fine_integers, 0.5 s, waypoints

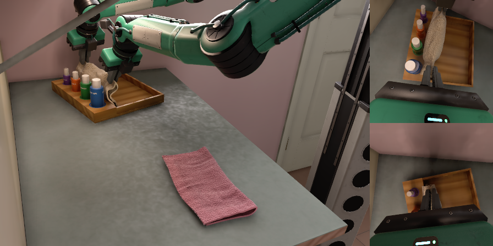R 713 -362 114, 17 -38 -91, -84 -54 7, 4. L 608 -195 113, 29 -44 -85, -83 -55 0, 6. Base. Camera 545 823 523, -15 -86 -48, -99 13 7
71258,-36210,11390,24979,-13476,4863,444,60819,-19476,11341,24649,-13255,6998,610,0,0,0

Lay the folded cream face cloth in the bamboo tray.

66147,-39516,6805,24980,-13471,4839,0,55689,-22772,6679,24673,-13283,7053,735,-3,9,3
